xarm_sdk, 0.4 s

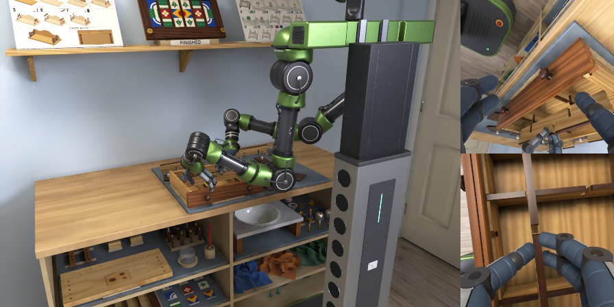R 391 358 118, 11 34 -93, 99 -2 11, 1, tips 0 -9 144, 12 9 146, -12 9 146. L 257 503 135, 23 -40 -89, 86 51 0, 83, tips 0 50 146, 12 -50 147, -12 -49 147. Base. Camera -1008 996 723, 85 -42 -32, -44 -90 -1
right.set_servo_cartesian([390.8, 357.5, 117.7, 173.3, -19.9, 91.0])
right.set_gripper_position(8)
right.move_thumb(0.0, -8.9, 144.3)
right.move_index(11.5, 9.4, 146.1)
right.move_middle(-11.5, 9.3, 146.0)
left.set_servo_cartesian([256.5, 503.2, 135.4, -179.8, 27.4, 120.7])
left.set_gripper_position(559)
left.move_thumb(0.0, 50.4, 145.8)
left.move_index(11.5, -49.8, 146.7)
left.move_middle(-11.5, -49.5, 146.6)
base.move(0.0, 0.0, 0.0)

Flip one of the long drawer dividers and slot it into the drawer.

right.set_servo_cartesian([391.0, 357.5, 104.7, 173.2, -20.0, 91.0])
right.set_gripper_position(1)
right.move_thumb(0.0, 16.1, 131.3)
right.move_index(11.5, -19.6, 128.1)
right.move_middle(-11.5, -18.4, 129.1)
left.set_servo_cartesian([256.7, 502.6, 135.5, -179.8, 27.4, 120.7])
left.set_gripper_position(563)
left.move_thumb(0.0, 50.7, 145.8)
left.move_index(11.5, -49.4, 146.1)
left.move_middle(-11.5, -49.8, 146.6)
base.move(0.1, 0.2, 0.0)
